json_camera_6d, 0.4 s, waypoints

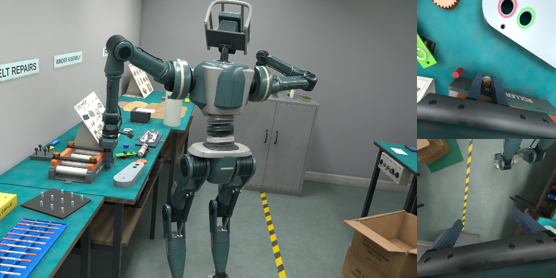R 282 -276 2094, -12 95 30, -92 1 -40, 110. L -436 106 1571, -12 95 30, 4 30 -95, 21. Base. Camera 644, 12 -95 -30
{"right": {"position": [0.282, -0.276, 2.094], "rotation": [0.378, 0.321, -0.869, -0.918, 0.011, -0.395], "gripper": 0.110}, "left": {"position": [-0.436, 0.106, 1.571], "rotation": [0.992, 0.099, 0.079, 0.045, 0.305, -0.951], "gripper": 0.021}, "base": [0.000, 0.000, 0.000]}

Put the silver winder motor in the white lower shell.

{"right": {"position": [0.282, -0.275, 2.095], "rotation": [0.378, 0.321, -0.869, -0.918, 0.011, -0.396], "gripper": 0.110}, "left": {"position": [-0.432, 0.092, 1.569], "rotation": [0.992, 0.098, 0.078, 0.046, 0.296, -0.954], "gripper": 0.013}, "base": [0.000, 0.000, 0.000]}
